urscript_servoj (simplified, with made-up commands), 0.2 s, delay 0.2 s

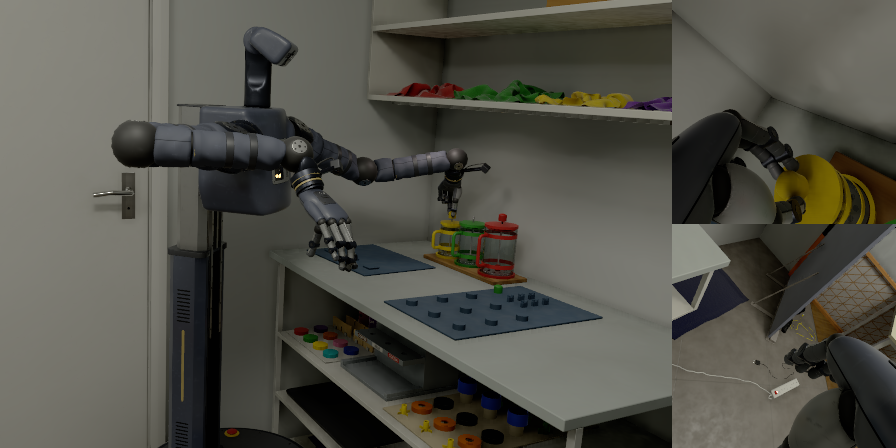R joints 68 101 -67 133 -120 72 -111, 400 -440 240, 0 0 -100, 87 -50 0, 96, tips 15 -12 123, 21 106 124, 4 106 125, -13 107 122, -28 104 102. L joints 50 56 -24 58 17 -99 82, 512 691 172, 0 0 -100, 23 -97 0, 21, tips 15 -28 124, 24 -64 125, 6 -65 125, -10 -40 66, -21 -39 60. Torso joints 721. Base. Camera 771 -1750 565, -26 95 -19, 96 28 5
right: servoj([1.1874, 1.7621, -1.1767, 2.3223, -2.1007, 1.2644, -1.9433])
right: rq_move(0)
right: set_thumb([0.015, -0.012, 0.123])
right: set_index([0.021, 0.106, 0.124])
right: set_middle([0.004, 0.106, 0.125])
right: set_ring([-0.013, 0.107, 0.122])
right: set_little([-0.028, 0.104, 0.102])
left: servoj([0.8734, 0.9701, -0.4190, 1.0055, 0.2959, -1.7267, 1.4240])
left: rq_move(199)
left: set_thumb([0.015, -0.028, 0.124])
left: set_index([0.024, -0.064, 0.125])
left: set_middle([0.006, -0.065, 0.125])
left: set_ring([-0.010, -0.040, 0.066])
left: set_little([-0.021, -0.039, 0.060])
set_torso([0.721])
set_base([0.000, 0.000, 0.0000])

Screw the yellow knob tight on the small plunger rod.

right: servoj([1.1876, 1.7598, -1.1757, 2.3224, -2.1009, 1.2671, -1.9425])
left: servoj([0.8701, 0.9669, -0.4191, 0.9991, 0.2952, -1.7192, 1.4259])
left: rq_move(246)
left: set_thumb([0.016, -0.040, 0.121])
left: set_index([0.023, -0.057, 0.123])
left: set_middle([0.006, -0.058, 0.123])
left: set_ring([-0.010, -0.040, 0.061])
left: set_little([-0.020, -0.040, 0.055])
set_base([0.000, 0.000, 0.0003])
